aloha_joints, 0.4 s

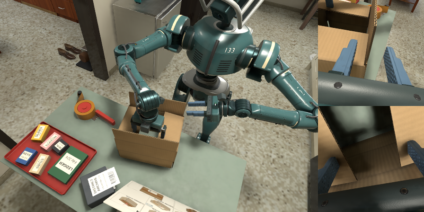R joints 91 23 -83 76 89 -96 44, 542 -109 209, 1 1 -100, -14 99 1, 110. L joints 70 57 -80 134 -102 20 -5, 369 4 252, 24 -92 -32, -97 -23 -7, 44. Torso joints 478. Base. Camera 889 70 893, -57 -24 -79, -44 89 6
[1.214, 1.002, -1.401, 2.331, -1.778, 0.357, -0.096, 0.40, 1.588, 0.409, -1.455, 1.319, 1.556, -1.678, 0.764, 1.00, 0.478, 0.000, 0.000, 0.000]

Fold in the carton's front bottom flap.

[1.102, 0.812, -1.306, 2.275, -2.112, 0.416, 0.179, 0.00, 1.587, 0.408, -1.456, 1.317, 1.555, -1.678, 0.763, 1.00, 0.476, 0.000, 0.000, 0.000]
